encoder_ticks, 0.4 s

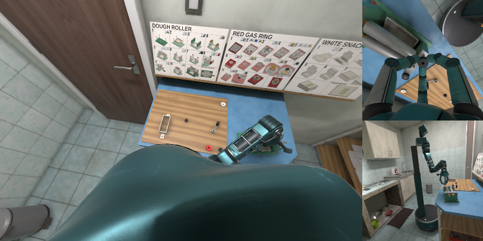R joints 75 24 95 -17 -82 -156, 169 -472 137, 0 0 -100, 22 98 0, 18, tips 0 -17 152, 16 9 152, -15 9 152. Torso joints 756. Base. Camera 91 -22 812, 45 -16 -88, -34 -94 0
2906,2318,3130,1852,1112,270,18,0,-17,152,16,9,152,-15,9,152,756,0,0,2048

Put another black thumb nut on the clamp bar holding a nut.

2907,2315,3117,1852,1127,274,3,0,-7,147,1,-1,143,0,0,144,756,0,0,2048
